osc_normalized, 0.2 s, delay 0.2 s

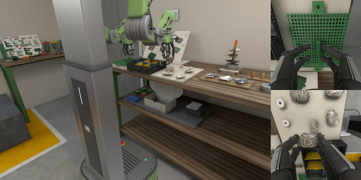R 486 -62 924, 0 -1 -100, -100 1 0, 52, tips 17 -56 150, 18 12 156, -18 6 155, -18 -49 151. L 514 363 890, 0 0 -100, 4 100 0, 30, tips 18 23 146, 18 -23 146, -18 -23 146, -18 23 147. Base. Camera -502 -716 1180, 65 65 -40, 69 -72 -6

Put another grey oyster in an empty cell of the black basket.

[-0.009, 0.309, 0.002, 0.002, -0.002, 0.010, 0.42, 0.000, 0.000, 0.000, 0.000, 0.000, 0.000, 0.000, 0.000, 0.000, 0.000, 0.000, 0.000, 0.000, 0.002, -0.001, 0.000, 0.000, 0.000, 0.53, 0.000, 0.000, 0.000, 0.000, 0.000, 0.000, 0.000, 0.000, 0.000, 0.000, 0.000, 0.000, 0.000, 0.000, 0.000]
